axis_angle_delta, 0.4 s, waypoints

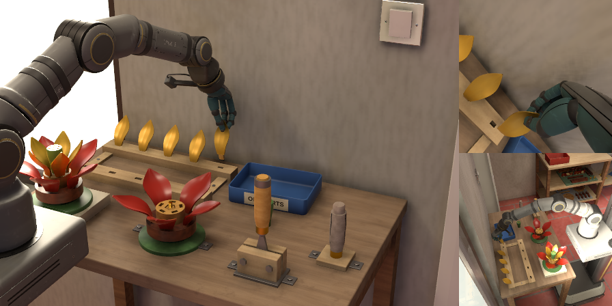R 665 -124 921, -14 -20 -97, 99 -3 -14, 0, tips 14 35 103, 19 48 103, 4 46 100. Base. Camera -706 -826 1592, 81 40 -43, 44 -90 -1

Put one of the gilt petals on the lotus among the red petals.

position: -7.8 -1.7 4.1; rotation: 0.07 0.05 -1.00 30.8; thumb: 0.0 0.7 -0.2; index: -0.1 -0.4 -0.2; middle: -0.1 -0.3 -0.2
base: 0.0 0.0 0.0
